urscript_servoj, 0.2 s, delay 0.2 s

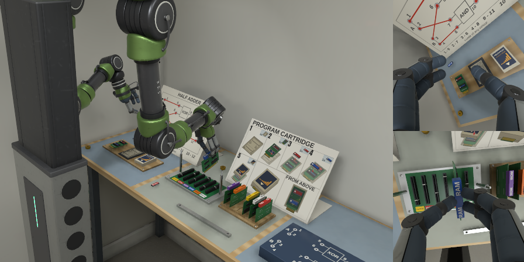R joints -12 1 95 34 -75 94, 522 -83 983, 27 -6 -96, -3 -100 5, 5, tips 0 -11 144, 12 11 146, -12 12 146. L joints 24 -11 120 23 -105 20, 465 327 1074, 65 13 -75, -50 -67 -56, 37, tips 0 28 146, 12 -26 147, -12 -26 147. Torso joints 839. Base. Camera -629 -1091 1754, 66 63 -41, 70 -71 5
servoj([-0.2088, 0.0133, 1.6546, 0.5904, -1.3013, 1.6456]) # right
rq_move(245) # right
set_thumb([0.000, -0.011, 0.144]) # right
set_index([0.012, 0.011, 0.146]) # right
set_middle([-0.012, 0.012, 0.146]) # right
servoj([0.4243, -0.1986, 2.0950, 0.3949, -1.8407, 0.3437]) # left
rq_move(181) # left
set_thumb([0.000, 0.028, 0.146]) # left
set_index([0.012, -0.026, 0.147]) # left
set_middle([-0.012, -0.026, 0.147]) # left
set_torso([0.839])
set_base([0.000, 0.000, 0.0000])

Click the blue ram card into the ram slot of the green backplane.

servoj([-0.2763, 0.2416, 1.2399, 0.5691, -1.3325, 1.7656]) # right
rq_move(255) # right
set_thumb([0.000, 0.021, 0.124]) # right
set_index([0.012, -0.016, 0.131]) # right
set_middle([-0.012, -0.016, 0.131]) # right
servoj([0.4270, -0.2044, 2.1020, 0.3964, -1.8410, 0.3409]) # left
set_thumb([0.000, 0.028, 0.145]) # left
set_index([0.012, -0.026, 0.146]) # left
set_middle([-0.012, -0.026, 0.146]) # left
